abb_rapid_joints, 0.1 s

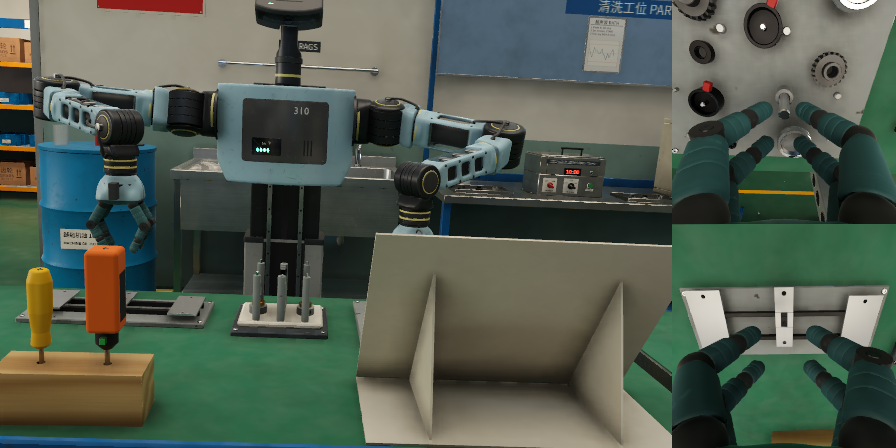R joints 108 76 -114 124 90 -82 -42, 388 -292 126, 0 0 -100, 0 100 0, 39, tips 18 -28 131, 19 27 131, -19 27 131, -19 -27 131. L joints 75 71 -91 122 -103 79 -36, 387 267 53, 0 0 -100, 3 -100 0, 19, tips 18 18 131, 19 -18 131, -19 -17 131, -19 17 131. Torso joints 741. Base. Camera 1563 62 415, -98 4 -19, 4 100 5
T_ROB_R: MoveAbsJ [108.1,75.9,-113.7,124.2,90.2,-82.4,-42.4], vmax, fine, tool0;
T_ROB_R: g_MoveTo 38.7;
T_ROB_R: Set_thumb [18.5,-27.6,130.7];
T_ROB_R: Set_index [18.6,27.3,130.8];
T_ROB_R: Set_middle [-18.6,27.1,130.7];
T_ROB_R: Set_ring [-18.6,-27.0,130.6];
T_ROB_L: MoveAbsJ [74.6,70.9,-91.4,122.1,-103.0,79.2,-35.9], vmax, fine, tool0;
T_ROB_L: g_MoveTo 19.3;
T_ROB_L: Set_thumb [18.5,17.7,131.2];
T_ROB_L: Set_index [18.6,-17.8,131.1];
T_ROB_L: Set_middle [-18.6,-17.4,131.0];
T_ROB_L: Set_ring [-18.6,17.4,131.0];
Set_torso [740.6];
Set_base [0.0,0.0,0.0];

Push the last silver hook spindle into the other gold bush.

T_ROB_R: g_MoveTo 39.2;
T_ROB_R: Set_thumb [18.5,-28.0,130.6];
T_ROB_R: Set_index [18.6,28.0,130.6];
T_ROB_R: Set_middle [-18.6,27.8,130.6];
T_ROB_L: MoveAbsJ [74.6,70.6,-91.4,122.0,-103.1,79.2,-35.7], vmax, fine, tool0;
T_ROB_L: Set_index [18.6,-17.9,131.0];
T_ROB_L: Set_middle [-18.6,-17.2,130.9];
Set_base [-0.1,-0.1,0.0];
